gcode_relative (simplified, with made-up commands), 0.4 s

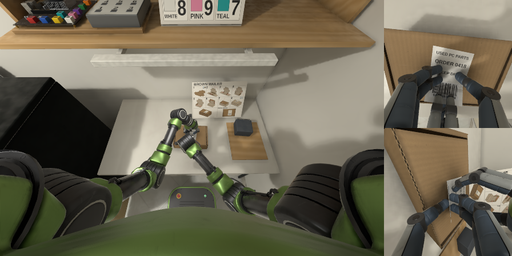R 482 11 101, 72 -11 -68, 67 -10 73, 0, tips 0 -6 146, 12 10 147, -12 10 147. L 537 4 96, 2 -1 -100, -4 -100 1, 23, tips 0 22 146, 12 -19 146, -12 -17 146. Base. Head 0 60. Camera 98 -1 924, 50 0 -87, 0 -100 0

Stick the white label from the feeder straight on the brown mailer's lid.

T1 M100 (thumb) 0.0 7.8 -3.7
T1 M100 (index) 0.0 -2.8 -2.0
T1 M100 (middle) 0.0 -7.5 -2.4
T2 G91 G1 X1.1 Y3.0 Z12.4 A-0.8 B-0.1 C0.0 S6.4
T2 M100 (thumb) 0.0 -5.8 -1.5
T2 M100 (index) 0.0 5.9 -1.9
T2 M100 (middle) 0.0 4.3 -1.6
